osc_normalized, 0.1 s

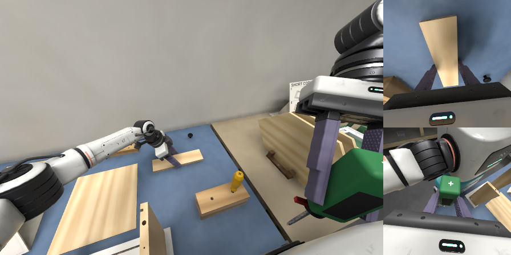R 159 -241 376, -54 46 -70, 64 77 0, 42. L 557 -78 22, -1 -42 -91, 100 -2 0, 68. Base. Camera 152 -26 566, 73 -23 -64, -30 -95 0

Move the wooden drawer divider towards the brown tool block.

[0.000, 0.000, 0.000, 0.000, 0.000, 0.000, 0.50, 0.000, 0.000, 0.000, 0.000, 0.000, 0.000, 0.09, 0.000, 0.000, 0.000]
